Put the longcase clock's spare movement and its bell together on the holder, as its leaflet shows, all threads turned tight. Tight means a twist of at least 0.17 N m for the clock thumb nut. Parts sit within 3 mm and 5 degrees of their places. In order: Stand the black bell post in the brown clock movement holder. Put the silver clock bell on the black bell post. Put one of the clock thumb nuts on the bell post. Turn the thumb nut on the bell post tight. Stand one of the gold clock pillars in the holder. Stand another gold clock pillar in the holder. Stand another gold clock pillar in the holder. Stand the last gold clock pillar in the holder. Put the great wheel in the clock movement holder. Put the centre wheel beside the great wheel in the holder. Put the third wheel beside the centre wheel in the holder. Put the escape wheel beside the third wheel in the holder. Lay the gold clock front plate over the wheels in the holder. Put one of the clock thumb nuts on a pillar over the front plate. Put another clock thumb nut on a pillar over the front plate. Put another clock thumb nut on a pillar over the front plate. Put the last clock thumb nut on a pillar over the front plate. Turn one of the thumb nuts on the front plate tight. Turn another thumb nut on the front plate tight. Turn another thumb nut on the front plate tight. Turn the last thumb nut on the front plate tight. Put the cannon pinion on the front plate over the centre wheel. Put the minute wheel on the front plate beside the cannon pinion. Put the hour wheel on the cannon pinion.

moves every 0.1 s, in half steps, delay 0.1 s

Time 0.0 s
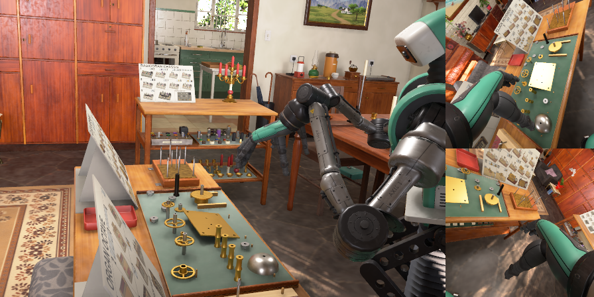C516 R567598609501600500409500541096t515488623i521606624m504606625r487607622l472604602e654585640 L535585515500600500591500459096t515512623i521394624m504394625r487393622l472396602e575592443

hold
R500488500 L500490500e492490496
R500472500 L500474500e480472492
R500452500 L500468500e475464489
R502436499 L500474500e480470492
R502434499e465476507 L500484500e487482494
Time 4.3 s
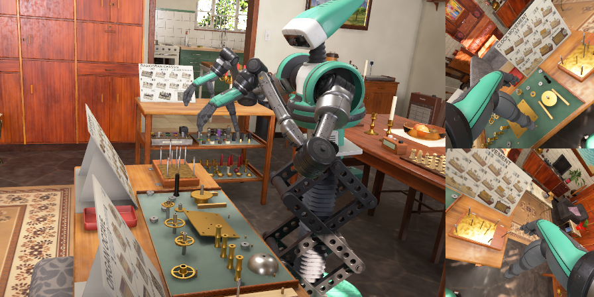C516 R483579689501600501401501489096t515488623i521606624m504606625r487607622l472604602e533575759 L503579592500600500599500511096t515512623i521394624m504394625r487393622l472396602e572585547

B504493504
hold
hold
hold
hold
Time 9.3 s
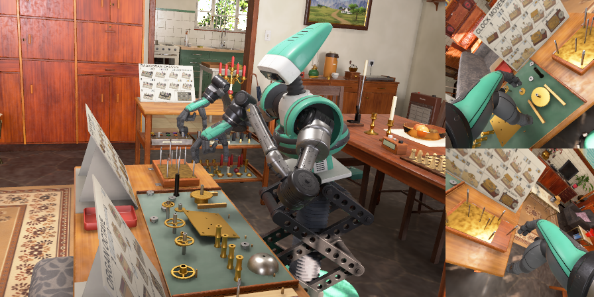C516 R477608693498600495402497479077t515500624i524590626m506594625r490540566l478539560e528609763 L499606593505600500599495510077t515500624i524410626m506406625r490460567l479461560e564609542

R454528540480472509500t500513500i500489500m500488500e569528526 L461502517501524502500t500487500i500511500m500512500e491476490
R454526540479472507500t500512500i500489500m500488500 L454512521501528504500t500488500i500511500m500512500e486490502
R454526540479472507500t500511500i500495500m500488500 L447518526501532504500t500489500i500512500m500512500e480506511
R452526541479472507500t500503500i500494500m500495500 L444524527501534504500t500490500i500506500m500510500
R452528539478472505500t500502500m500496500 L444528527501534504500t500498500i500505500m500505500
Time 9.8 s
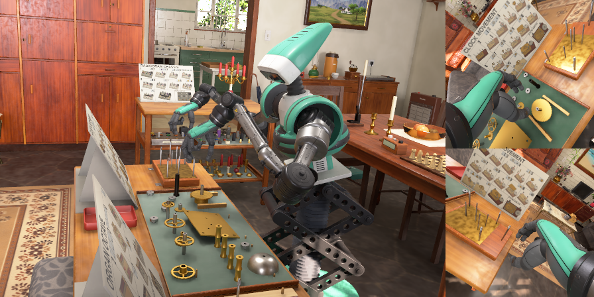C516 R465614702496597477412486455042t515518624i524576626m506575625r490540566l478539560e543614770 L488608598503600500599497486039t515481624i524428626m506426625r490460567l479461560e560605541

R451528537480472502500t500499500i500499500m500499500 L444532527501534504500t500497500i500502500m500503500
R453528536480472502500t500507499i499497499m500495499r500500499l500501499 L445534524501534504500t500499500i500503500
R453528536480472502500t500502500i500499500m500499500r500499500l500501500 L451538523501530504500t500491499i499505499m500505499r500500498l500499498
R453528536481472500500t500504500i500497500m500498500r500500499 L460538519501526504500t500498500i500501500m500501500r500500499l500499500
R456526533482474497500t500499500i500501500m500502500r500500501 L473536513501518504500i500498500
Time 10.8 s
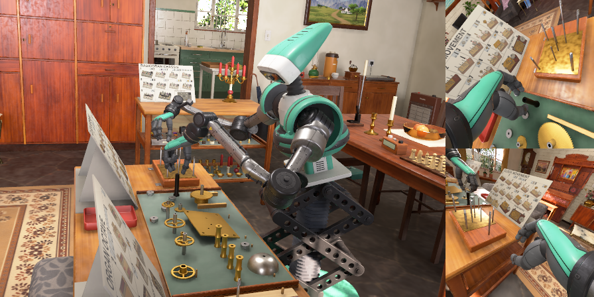C516 R445626716513586450437468430036t515521624i524572625m506572625r490540566l478540560e532618759 L472622606500600500588500453030t515476624i524430625m506431625r490460566l479461560e553612549

hold
hold
hold
L500512500
L500526500
L499530498
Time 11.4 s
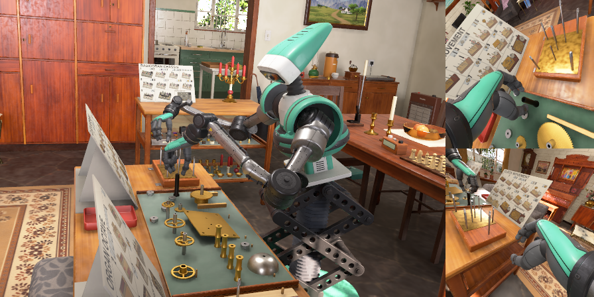C516 R445626716513585449437468430036t515521624i524572625m506572625r490540566l478540560e531618758 L472625606500600500588500453030t515476624i524430625m506431625r490460566l479461560e554613549

L500526500
L500520500
L502516499
L502508499
L500502500
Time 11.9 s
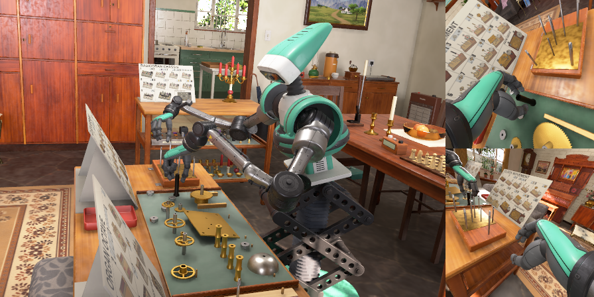C516 R445626716513585449437468430036t515521624i524572625m506572625r490540566l478540560e531618758 L472630605500600500588500453030t515476624i524430625m506431625r490460566l479461560e556614548

hold
L500500500
Lt500496500i500503500m500503500
Lt500494500i500505500m500505500
Li500505500m500505500
Lt500495500i500505500m500505500
Lt500496500i500505500m500505500
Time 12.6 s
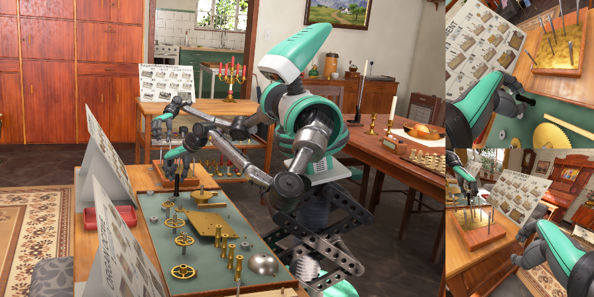C516 R445626716513585449437468430036t515521624i524572625m506572625r490540566l478540560e531618758 L472630605500600500588500453019t515470624i524435626m506436625r490460566l479461560e556614548

Lt500496500i500505500m500505500
Lt500495500i500506500m500505500
Lt500497500i500506500m500505500
Lt500498499i500502499m500501499
Lt501492497i499502498m500502498r500500499l500500499
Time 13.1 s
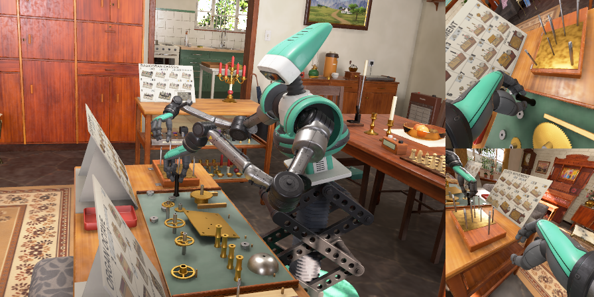C516 R445626716513585449437468430036t515521624i524572625m506572625r490540566l478540560e531618758 L472630605500600500588500453011t515468625i524442626m506442626r490460566l479461560e556614548

Lt501487496i499503498m500503498r500500497l501500497
Lt501489497
L500496500i499505498r500500497l501500497
L500490500t501491497m500504498r500500497
L500480500r500500497l500500498
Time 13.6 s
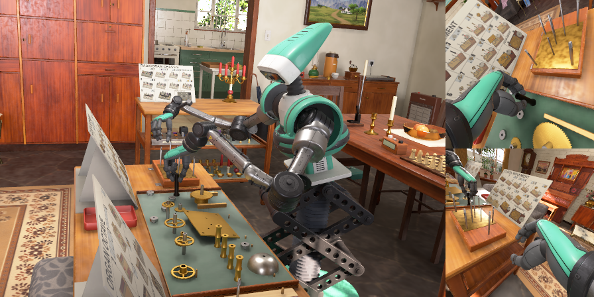C516 R445626716513585449437468430036t515521624i524572625m506572625r490540566l478540560e531618758 L472630605500600500588500453009t515466624i524441625m506442625r490460563l479461556e556614548

L501470502
L501462502r500500497l500499498
L499450504t501492498i499505499l500499498
L499438509t501491498r500499497l500499498
L496426527l500499498
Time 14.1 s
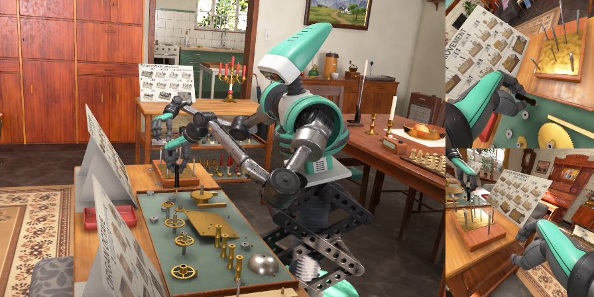C516 R445626716513585449437468430036t515521624i524572625m506572625r490540566l478540560e531618758 L471620606500600500588500453009t515466624i524441625m506442625r490460559l479460553e553612549

L492420547
L487422570r500499499l500499499
L483432583
L483446596
L481458603r499498499
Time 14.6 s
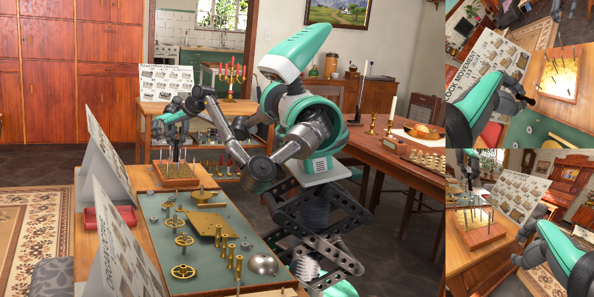C516 R445626716513585450437468430036t515521624i524572625m506572625r490540566l478540560e531618758 L468601624501600500588499453009t515466624i524441626m506442625r490459557l478458551e532604562

L480468606
L481474607
L481480609
L481482609
L479486610e464452564
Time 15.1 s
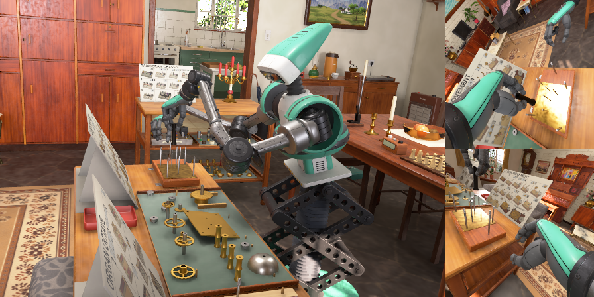C516 R445626716513585450437468430036t515521624i524572625m506572625r490540566l478540560e531618758 L463595649501600499588499453009t515466624i524441626m506442625r490457556l478458551e520598578

L479490610e469434552
R500498500 L481494607e476444561
L481500603e484466573
L484508587e491484568
L488516567e496494552
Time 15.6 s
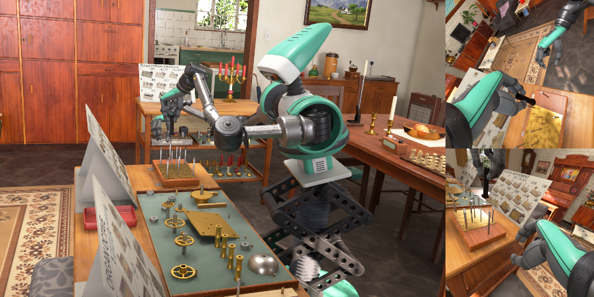C516 R445626716513585449437468430036t515521624i524572625m506572625r490540566l478540560e531618758 L457594677501600499589499454009t515466624i524441626m506442625r490457556l478458551e512585596

L492522540e500500525
L496524520e501500504
L498516507e500496494
Le499494492
hold
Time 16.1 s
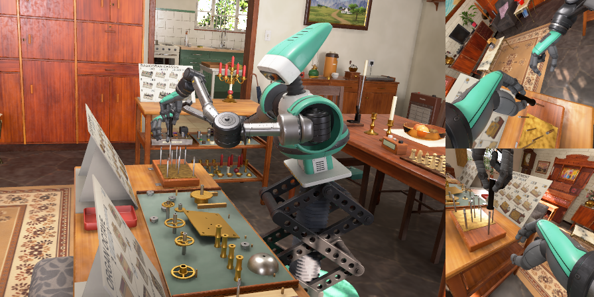C516 R445626716513585449437468430036t515521624i524572625m506572625r490540566l478540560e531618758 L456599684500600499589500454009t515466624i524441626m506442625r490457556l478458551e511584603

hold
hold
L503504497504500501500
L504508494505500503500
L503506495504500501500
hold
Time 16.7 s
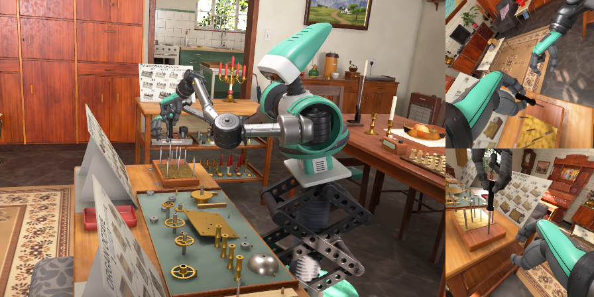C516 R445626717513585449437468430036t515521624i524572625m506572625r490540566l478540560e531618758 L456600684499600502589501454009t515466624i524441626m506442625r490457556l478458551e512585601

hold
hold
hold
L500502500
L503504501
L503506501
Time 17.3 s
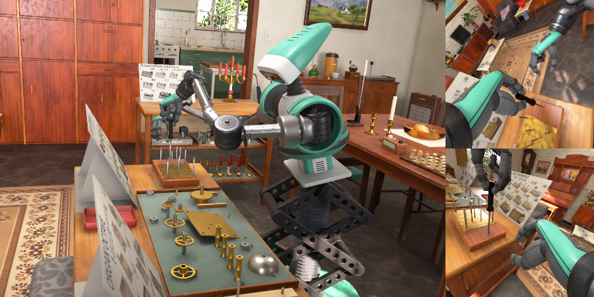C516 R445626716513585449437468430036t515521624i524572625m506572625r490540566l478540560e531618758 L456600684500600503589502454009t515466624i524441626m506442625r490457556l478458551e512585600

L500504500
L500504500
L500504500
L502506499
L502504499
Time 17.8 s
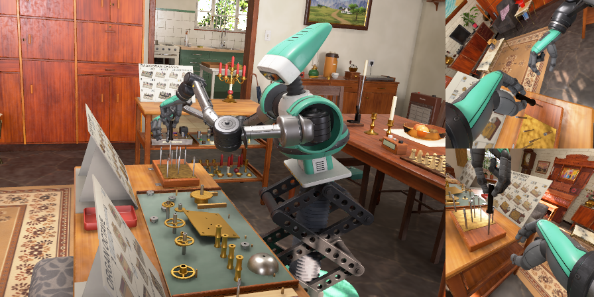C516 R445626716513585449437468430036t515521624i524572625m506572625r490540566l478540560e531618758 L456602684499600503589502454009t515466624i524441626m506442625r490457556l478458551e512586600

L502502499
L500500500
hold
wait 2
L502514499
L502530499
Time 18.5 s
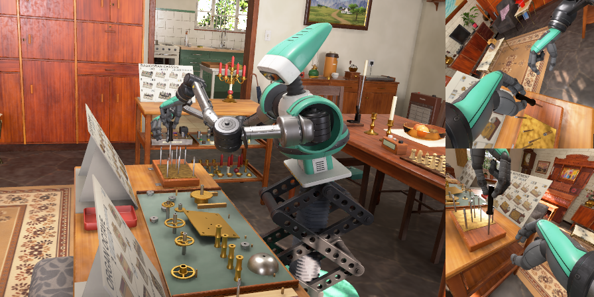C516 R445626716513585449437468430036t515521624i524572625m506572625r490540566l478540560e531618758 L456603684500600503589502454009t515466624i524441626m506442625r490457556l478458551e512587600

L502542499
L500540500
L500540500i499506498m500503499
L500540500e506514492
L502542499
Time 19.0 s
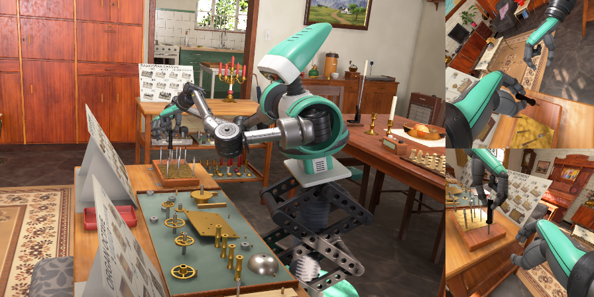C516 R445626716513585449437468430036t515521624i524572625m506572625r490540566l478540560e531618758 L456613684500600503588502453009t515466624i524441626m506442625r490457556l478458551e513593598

L502540499
L500540500
L500536500
L500524500
L502514499
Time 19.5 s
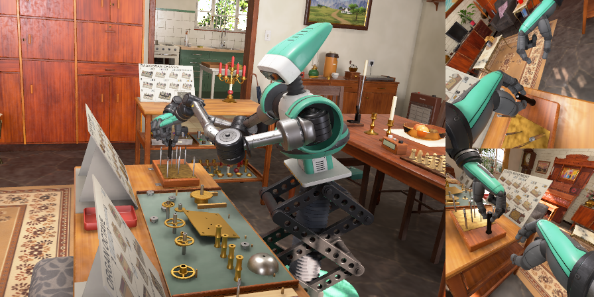C516 R445626716513585449437468430036t515521624i524572625m506572625r490540566l478540560e531618758 L456623684500600503588502453009t515466625i524441625m506442625r490457556l478458551e515597597

hold
hold
L500500500
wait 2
Lt501493498i499504499m500502500
L500498500t500498500i500501500m500501500
Lt500501500i500499500m500499500
L500492500t500501500i500499500
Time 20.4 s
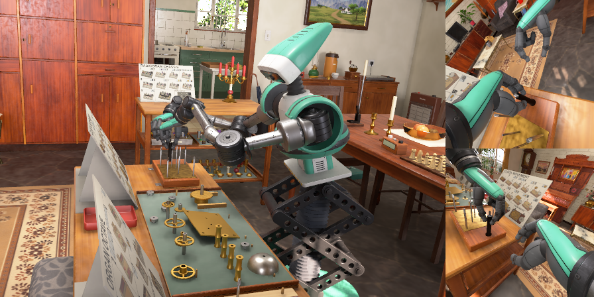C516 R445626716513585449437468430036t515521624i524572625m506572625r490540566l478540560e531618758 L456625684500600503588502453010t515467625i524441626m506442626r490457556l478458551e515597597

L502470499t500502500i500498500m500498500
L504440494t500502500i500498500m500497500
L511418477t500505500i500495500m500494500r500501501l500501501
L519410454t500510500i500490500m500489500r500501502l500500503e494464464
L529424429t500514500i500486500m500485500r500502506l500501504e502474441
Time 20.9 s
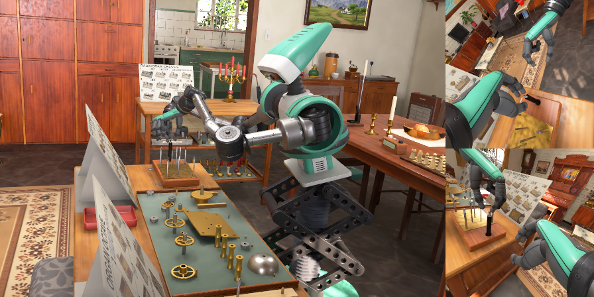C516 R445626717513585449437468430036t515521624i524572625m506572625r490540566l478540560e531618758 L458612681499600503588502453020t515471625i524436626m506436625r490458557l478459552e514593596

L538444410t500516500i500483500m500483500r500501504l501502506e512490422
L544468397t500517500i500483500m500483500r501503504e526504412
L547486392t500518500i500483500m500483500r500502503l500500502
L547500392497500499500t500516499i500485499m500485499r500501503l500500502
L547510392
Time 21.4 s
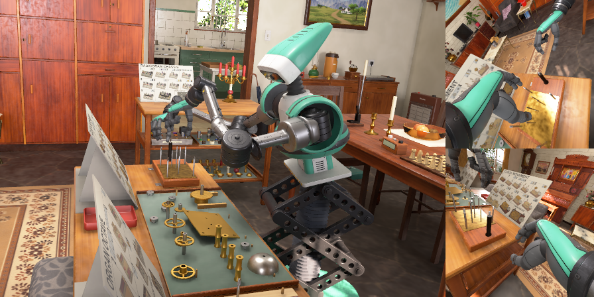C516 R445626716513585449437468430036t515521624i524572625m506572625r490540566l478540560e531617758 L468602657499600503589503454073t515497625i524409626m506409626r490461563l478460558e519592576

L547514392m500496500
L547518392r500499501
L547518392r500499501l501501500e584504409
L547518392r500499501
L547518392
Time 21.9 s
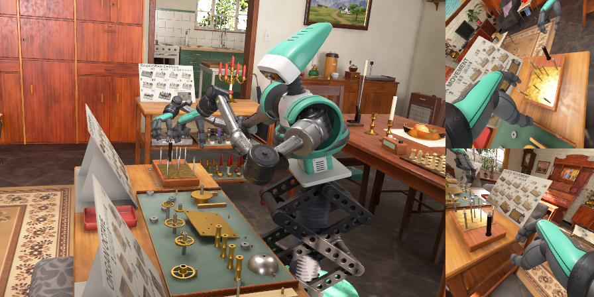C516 R445626716513585449437468430036t515521624i524572625m506572625r490540566l478540560e531618758 L480605630499600503589502454086t515504624i524403625m506403625r490460565l479461559e536596553

L547520392497500499500
L547520392
L549518393
L547518394
L547518394
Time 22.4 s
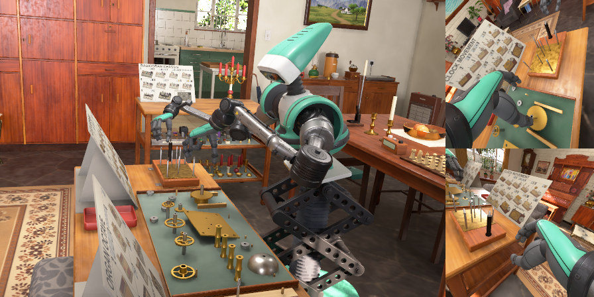C516 R445626716513585449437468430036t515521624i524572625m506572625r490540566l478540560e531618758 L494611599499600502589502454086t515504624i524403625m506403625r490460566l479461559e576583531

L548518396497502499500e642360502
L545516395e621378523
L545516393
L545516393499498498500
L547518392
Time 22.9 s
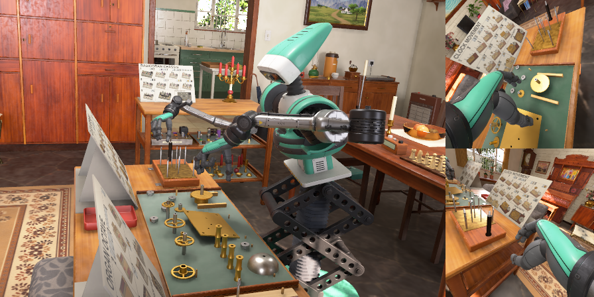C516 R445626717513585449437468430036t515521624i524572625m506572625r490540566l478540560e531618758 L506615572499600501589501454086t515504624i524403625m506403625r490460566l479461559e607555537

L547516392
L547516394
L547518394
L547518394
L545516395
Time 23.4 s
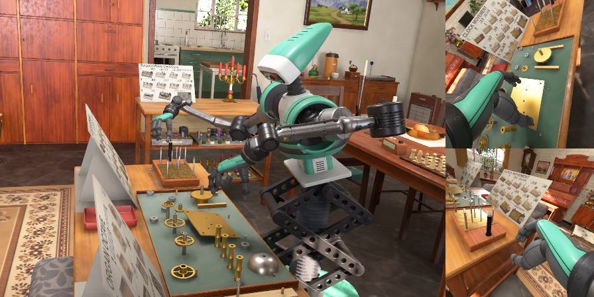C516 R445626716513585449437468430036t515521624i524572625m506572625r490540566l478540560e531618758 L518620545499600502589501454086t515504624i524403625m506403625r490460566l479461559e619554543

L546516396
L545518395
L547520394
L546522396497500499500
L545524399
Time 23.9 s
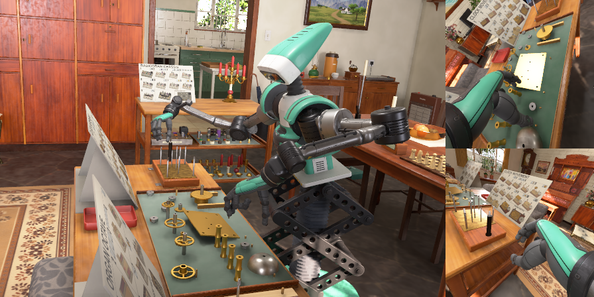C516 R445626716513585449437468430036t515521624i524572625m506572625r490540566l478540560e531618758 L529624520499600502589501454086t515504624i524403625m506403625r490460566l479461559e621558543

L542526404
L536528417
L527530436
L517530461
L507528483
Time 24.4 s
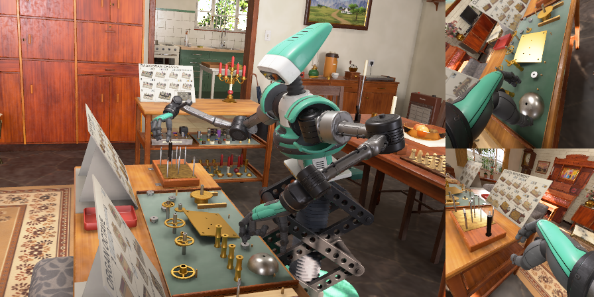C516 R445626716513585449437468430036t515521624i524572625m506572625r490540566l478540560e531618758 L539632499499600501589501454086t515504624i524403625m506403625r490460566l479461559e618563540

L501518496
hold
hold
hold
hold
L500516500
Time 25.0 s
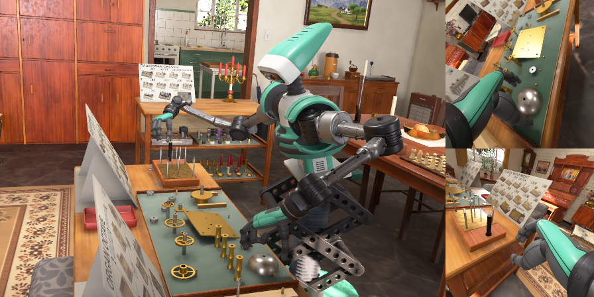C516 R445626716513585449437468430036t515521624i524572625m506572625r490540566l478540560e531618758 L539635498500600500589501454086t515504624i524403625m506403625r490460566l479461559e616564539

L498532501
L498538501
L500532500
L500524500
L500518500
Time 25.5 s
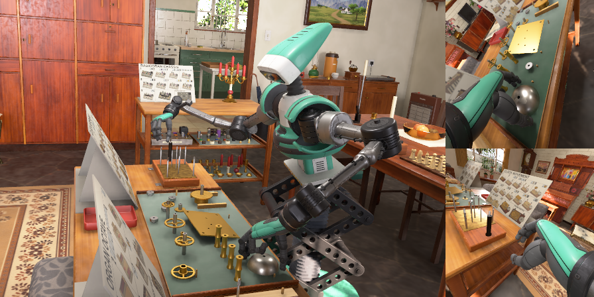C516 R445626716513585449437468430036t515521624i524572625m506572625r490540566l478540560e531618758 L539642498500600501589500454086t515504624i524403625m506403625r490460566l479461559e615566538

L500510500
hold
L500506500
hold
Lt500496500i500504500m500503500
L502502499t500494500i499507500m500506500
L502500499t500494500i500507500
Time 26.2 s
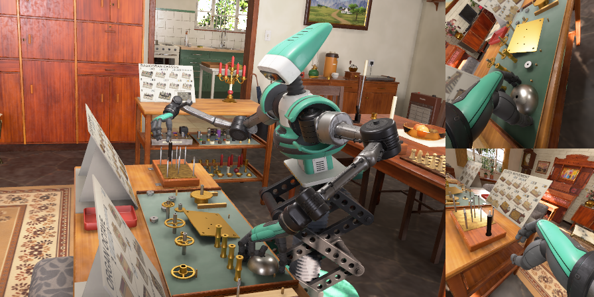C516 R445626717513585449437468430036t515521624i524572625m506572625r490540566l478540560e531618758 L539644498499600501589501454083t515502624i524405625m506403625r490460566l479461559e614567537

Lt500493500i500507500m500506500
Lt500493500i500507500m500506500
Lt500499500i500501500
Lt500495501i500503501m500502501
Lt501485501i499507501m500505501r500500498l500499498
Lt501477499i499512500m500509499r500500497l501500497
Lt502475499i499514500m500511499r500500497l501500497
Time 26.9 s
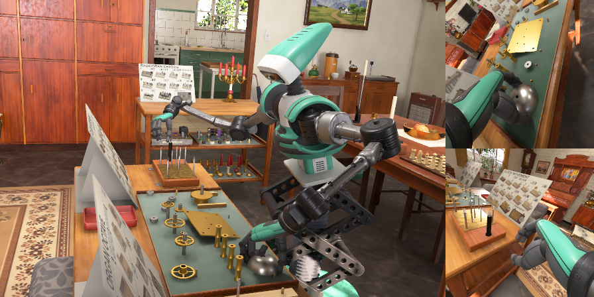C516 R445626716513585449437468430036t515521624i524572625m506572625r490540566l478540560e531618758 L539643498499600500589501454072t515497624i524410625m506409625r490460565l479461558e614566538

Lm500511499r500500497l501500497
L500498500r500500497
L500494500r500500497l500500498
L500488500r500500497l500500498
L500482500
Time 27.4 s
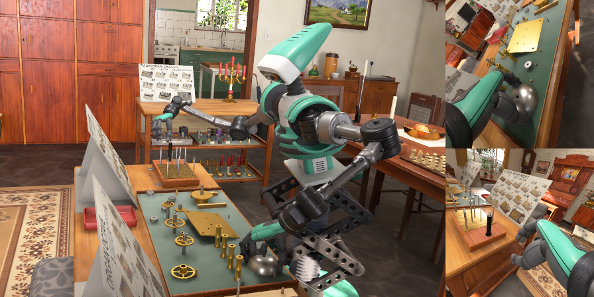C516 R445626716513585449437468430036t515521624i524572625m506572625r490540566l478540560e531618758 L539643498500600500589500454070t515496625i524411625m506410625r490460560l479461554e614566538

L501482502r500499498l500499498
L501486502
hold
Lr499499499l500499499
hold
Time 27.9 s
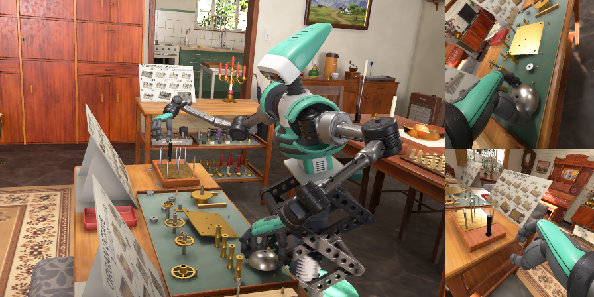C516 R445626716513585449437468430036t515521624i524572625m506572625r490540566l478540560e531618758 L539640498500600500589500454070t515496625i524411625m506410625r490459557l478459551e615565538

hold
L500490500r500499499l500499499
L500480500
L499470503
L497466509
L491462524
L484460541
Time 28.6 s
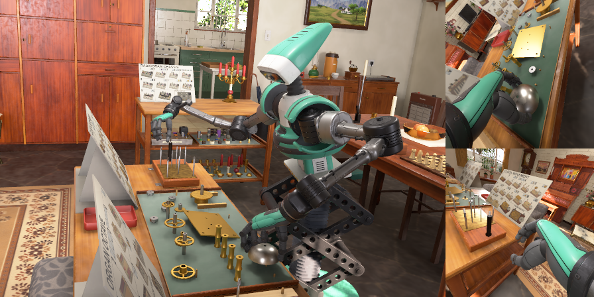C516 R445626716513585449437468430036t515521624i524572625m506572625r490540566l478540560e531618758 L538634499500600500589500454070t515496625i524411625m506410625r490458556l478458551e617564539

L474460561
L465464579
L459468593
L457472600502500499500
L456476603
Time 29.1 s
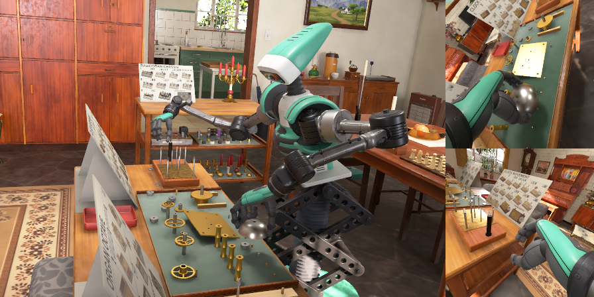C516 R445626716513585449437468430036t515521624i524572625m506572625r490540566l478540560e531618758 L531626515500600500589500454070t515496625i524411625m506410625r490458556l478458551e621560542

L456480603
L454482604
L455484605
L455484605
L457484605
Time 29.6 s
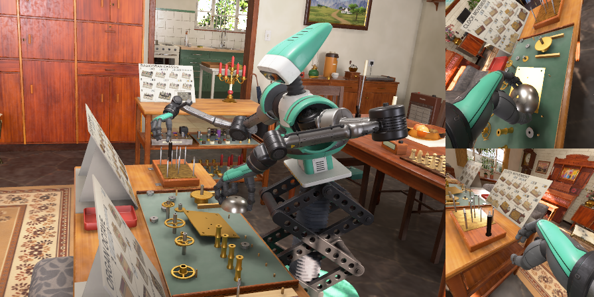C516 R445626716513585450437468430036t515521624i524572625m506572625r490540566l478540560e531618758 L518621545501600501589500454070t515496625i524411625m506410625r490458556l478458551e617555542

L456484603
L454486604e451498478
L455486605
L455484605
L455484605503500501500
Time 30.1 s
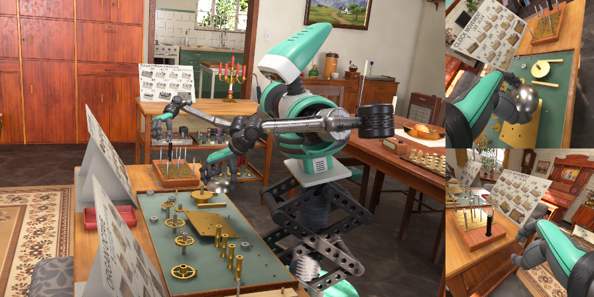C516 R445626716513585450437468430036t515521624i524572625m506572625r490540566l478540560e531618758 L507618569501600500589499454070t515496625i524411625m506410625r490458556l478458551e607555537

L454484604
L456484603
L455484601503498501500
L454484604e358632523
L453482606
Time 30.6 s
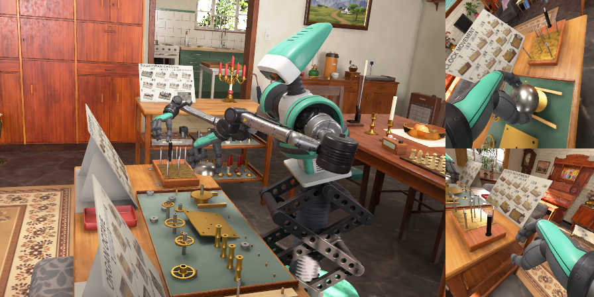C516 R445626716513585450437468430036t515521624i524572625m506572625r490540566l478540560e531618758 L494614598501600502589500454070t515496625i524411625m506410625r490458556l478458551e573587532

L455482607
L457484607
L457486607
L457484607
L455484605
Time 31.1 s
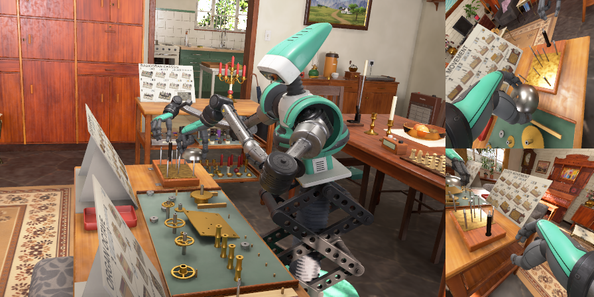C516 R445626716513585450437468430036t515521624i524572625m506572625r490540566l478540560e531618758 L483611623501600501589500454070t515496625i524411625m506410625r490458556l478458551e546599546

L455484605503500501500
L457486605
L457486605
L457488605
L457490605
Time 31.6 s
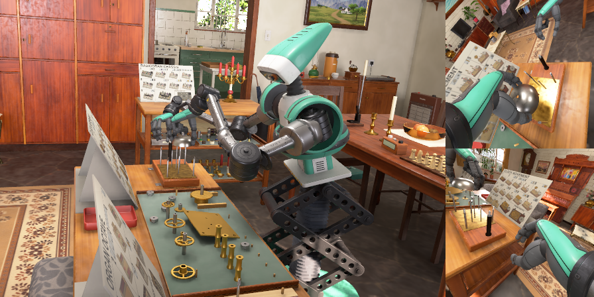C516 R445626716513585450437468430036t515521624i524572625m506572625r490540566l478540560e531618758 L471607650501600501589500454070t515496625i524411625m506410625r490458556l478458551e524598569

L457496605502500499500e460474591
L456502603
L459512593
L467524578
L477538552
